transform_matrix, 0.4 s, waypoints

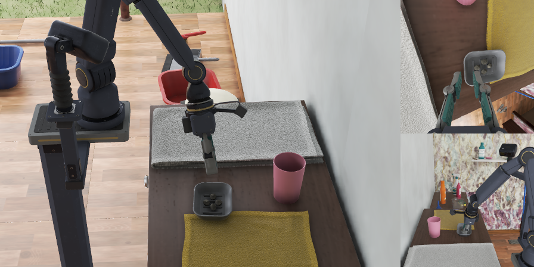R 391 -259 1016, 15 -39 -91, -9 -92 38, 23. Camera 306 -1432 1970, 4 81 -59, 100 -5 0
matrix: 0.983 -0.095 0.155 0.391 -0.027 -0.921 -0.390 -0.259 0.179 0.379 -0.908 1.016; gripper: 0.023

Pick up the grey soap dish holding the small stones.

matrix: 0.983 -0.088 0.162 0.392 -0.017 -0.918 -0.397 -0.269 0.183 0.388 -0.903 0.978
